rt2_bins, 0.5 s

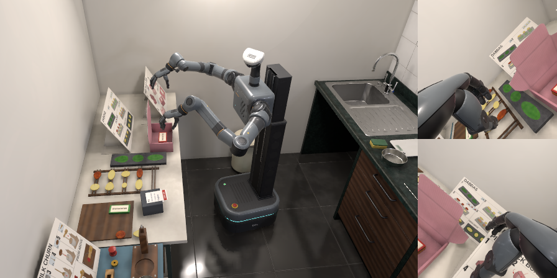R 577 -354 316, 10 3 -99, 99 -9 10, 87, tips 16 -5 124, 28 99 125, 6 99 125, -17 99 121. L 612 106 309, 21 0 -98, -92 33 -19, 35, tips 16 -21 124, 26 -73 124, 6 -73 124, -15 -74 121. Base. Camera 884 1717 1475, -24 -75 -61, -96 29 3

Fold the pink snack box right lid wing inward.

0 152 161 134 119 117 107 23 128 128 128 128 128 128 128 128 128 128 128 128 128 128 128 128 128 128 161 128 128 128 128 128 128 128 128 128 128 128 128 128 128 128
